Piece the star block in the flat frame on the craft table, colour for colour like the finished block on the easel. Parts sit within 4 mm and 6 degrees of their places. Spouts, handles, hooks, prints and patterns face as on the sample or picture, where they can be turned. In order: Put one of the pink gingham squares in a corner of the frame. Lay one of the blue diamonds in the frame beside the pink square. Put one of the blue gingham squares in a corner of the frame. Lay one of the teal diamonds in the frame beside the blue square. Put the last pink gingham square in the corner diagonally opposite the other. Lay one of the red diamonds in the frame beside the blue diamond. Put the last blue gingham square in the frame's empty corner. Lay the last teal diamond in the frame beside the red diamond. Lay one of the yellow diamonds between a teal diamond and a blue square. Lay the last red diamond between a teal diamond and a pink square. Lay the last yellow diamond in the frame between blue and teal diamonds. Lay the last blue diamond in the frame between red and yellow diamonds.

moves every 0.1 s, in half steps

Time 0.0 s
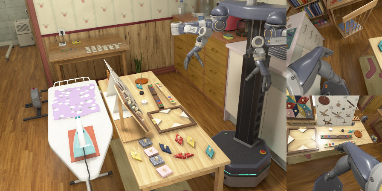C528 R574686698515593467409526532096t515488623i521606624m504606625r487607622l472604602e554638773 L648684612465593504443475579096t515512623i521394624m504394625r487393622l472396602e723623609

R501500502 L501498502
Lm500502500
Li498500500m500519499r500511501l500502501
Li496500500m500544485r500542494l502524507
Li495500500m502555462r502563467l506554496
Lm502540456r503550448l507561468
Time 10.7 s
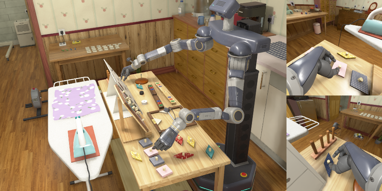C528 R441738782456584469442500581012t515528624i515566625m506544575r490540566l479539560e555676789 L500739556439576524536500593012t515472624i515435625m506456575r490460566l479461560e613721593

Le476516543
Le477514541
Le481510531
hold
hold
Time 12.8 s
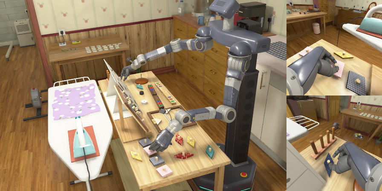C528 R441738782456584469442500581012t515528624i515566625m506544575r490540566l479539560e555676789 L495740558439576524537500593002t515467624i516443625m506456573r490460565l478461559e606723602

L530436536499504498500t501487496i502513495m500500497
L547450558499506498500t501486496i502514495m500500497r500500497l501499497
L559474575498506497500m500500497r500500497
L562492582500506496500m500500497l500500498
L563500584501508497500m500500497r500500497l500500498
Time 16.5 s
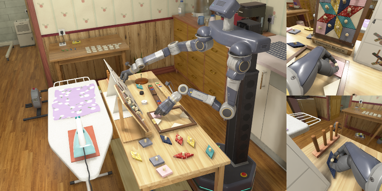C528 R437746779456584468441500581003t515532624i516558626m506544574r490540566l479539560e550680784 L505743649446576536555500583002t515466624i516443625m506455563r490457556l478458551e615730622

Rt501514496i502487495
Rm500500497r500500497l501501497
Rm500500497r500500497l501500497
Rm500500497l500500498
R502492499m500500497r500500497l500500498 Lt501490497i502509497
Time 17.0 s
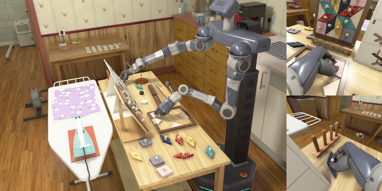C528 R437746779456584468441500581001t515534624i516557625m506544570r491540561l479539555e550680784 L505743649446576536555500583002t515466624i516443625m506455563r490457556l478458551e616731622

R502470499 L502502499t500497499i500503499
R509448495497500499500t502512496m500500497r500500497l500501498 L502504499t500501500i500499500
R532438484497496499500 L502502499t500502500i500498500
R560440473499492498500 L502496499t500503500i500497500
R581462461501492497500m500500497r499501499l500501499 L502474495t500504500i499495500m500500501
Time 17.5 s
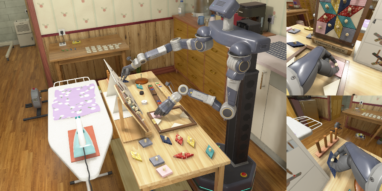C528 R444734776457584466439501579002t515534624i516557625m506544566r491540558l479540552e557673791 L505744650446576536555500583006t515469624i516441625m506455563r490457556l478458551e616731622

R590486449499492498500 L504454482500498500500t500505500i499493500m500500502r500501502l500500503
R583496432499490498500 L506456446500492500500t500503500m500501507r500502506l501502505
R571498418498490497500m500501498r500501499l500501499 L509468410500486500500m500501504r500502504l500501503
R560500406498490497500 L510484396501486502500m500501507r500502506l501502505
R550500402499492498500 L510496391501486502500r500501505
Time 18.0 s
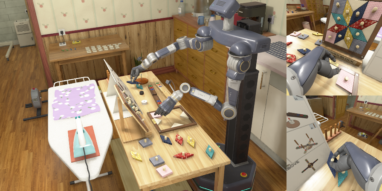C528 R464732757462584462433503574002t515534624i516557625m506545563r490541557l478542551e568675797 L506734632443576531548500588013t515473624i515434625m506456569r490459561l478460556e617731621

R546500403499492498500r500502499 L510500391500486500500m500500505r500501505
R545500401498490497500 L511498393500486500500r500500502l500500502
R544500399500490496500 L511498393500484500500m500500502r500500501
R543498402501492497500e467522475 L511500393500484500500
R543498402499492498500e467528470 L509500394498486501500
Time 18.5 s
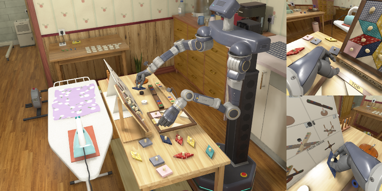C528 R476732730467585459427505569002t515534624i516557625m506545562r490543556l478542551e562680792 L508735602439576523535500594013t515473624i515434625m506457574r490460566l479461560e619731621

R543498402499492498500 L511498393498486501500
R543498402499492498500 L511498393501486502500
R543498402499490498500 L511500393500484500500
R543500402499490498500 L509498394500484500500e483492466
R543500402498492497500 L509498394500486500500
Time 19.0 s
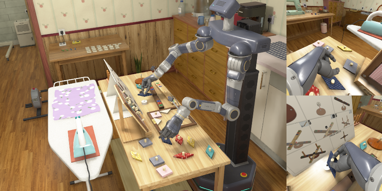C528 R488732702472585456422507562002t515534624i516557625m506545562r490543556l478542551e550686781 L509735572436576515522500598013t515473624i515434625m506457574r490460566l479461560e616729615

R543498402498492497500e440500435 L511500393500486500500
R544498404499492498500e427468429 L509500394500486500500
R544498404501492497500e428462417 L506504400498486501500
R544498404501490497500e437464409 L499508413498486501500
R542498405499490498500e449474407 L490518441500490500500
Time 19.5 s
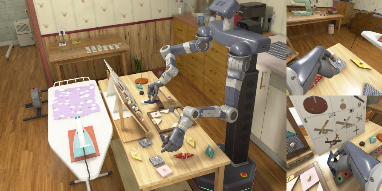C528 R500732674478586454418509556002t515534624i516557625m506545562r490543556l478542551e532680760 L510736543435576506509500600013t515473624i515434625m506457574r490460566l479461560e610726605

R542500405499492498500e457474400 L483520470
R542500405498492497500e471488397 L491512492498498501500
R542498405499492498500 L500502500
R542504412499492498500
R536512422497492499500
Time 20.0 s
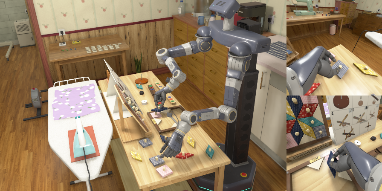C528 R511732648483586452414511549002t515534624i516557625m506545562r490543556l478542551e525678733 L508739539435576505507500600013t515473624i515434625m506457574r490460566l479461560e608724603

R525524447497494499500e501500444
R515528473e498488464
R505516493
hold
hold
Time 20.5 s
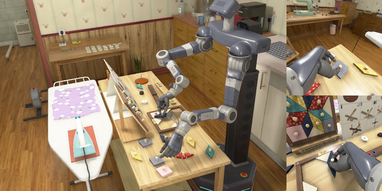C528 R514737639485585450413512547002t515534624i516557625m506545562r490543556l478542551e525677724 L508739539435576505507500600013t515473624i515434625m506457574r490460566l479461560e608724603

L501498502
hold
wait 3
L502496503
R504498502
hold
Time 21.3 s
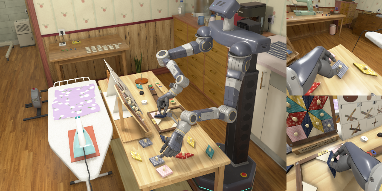C528 R515737640485586450413512547002t515534624i516557625m506545562r490543556l478542551e525677724 L508739539435576505507500600013t515473624i515434625m506457574r490460566l479461560e608724603

hold
hold
R502498503502506499500 L495506503
R505500502504514500500 L486520503
R504504500504512502500 L480526505
R503508501501506502500 L479524503t500499500i500501500
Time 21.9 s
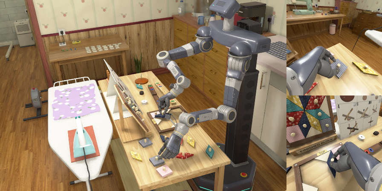C528 R515738640481587454416510553002t515534624i516557625m506545562r490543556l478542551e525678721 L505743540435576505507500600013t515473624i515434625m506457574r490460566l479461560e606724603

R499510503 L483518503t500495500i500505500
R497510502 L492508502t500495500
R493506504 L498500504t500495500i500506500
R490504503 Lt500495500i501506500
R492506502501500502500 Lt500496500i501506500
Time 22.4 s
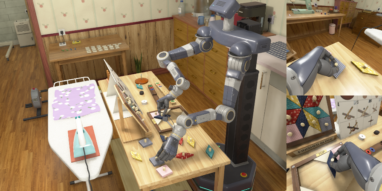C528 R513740640481586454416510554002t515534624i516557625m506545562r490543556l478542551e525678721 L502746540435576505507500600004t515467625i516440626m506457574r490460566l479461560e605723603

R499510503500500504500 Lt500498500i500503500
R505514502501500511500 Lt501495498i501506498m500500499l500500499
R510514501502500520500 Lt501489496i502511495m500500497r500500497l500500497
R508508502501500518500 Lt501485495i502515494l501500497
R505502502 Li502514495m500500497r500500497
